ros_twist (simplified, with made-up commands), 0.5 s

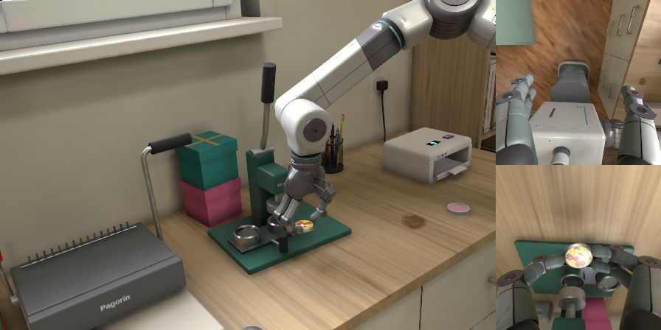R 520 -636 83, -2 -11 -99, 100 2 -2, 35, tips 0 -27 130, 12 24 130, -12 25 131. L 412 -53 514, 0 0 -100, 0 -100 0, 126, tips 0 75 145, 12 -74 147, -12 -74 147. Camera 1069 34 573, -50 -79 -37, -82 56 -9

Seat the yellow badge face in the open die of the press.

right_twist: {linear: {x: 0.165, y: -0.112, z: 0.018}, angular: {x: -0.15, y: -0.02, z: -0.68}}
right_gripper: {position: 0.021}
right_thumb: {thumb_x: 0.000, thumb_y: 0.000, thumb_z: 0.000}
right_index: {index_x: 0.000, index_y: 0.000, index_z: 0.000}
right_middle: {middle_x: 0.000, middle_y: 0.000, middle_z: 0.000}
left_twist: {linear: {x: 0.001, y: 0.001, z: 0.000}, angular: {x: 0.00, y: 0.00, z: 0.00}}
left_gripper: {position: 0.126}
left_thumb: {thumb_x: 0.000, thumb_y: 0.000, thumb_z: 0.000}
left_index: {index_x: 0.000, index_y: 0.000, index_z: 0.000}
left_middle: {middle_x: 0.000, middle_y: 0.000, middle_z: 0.000}
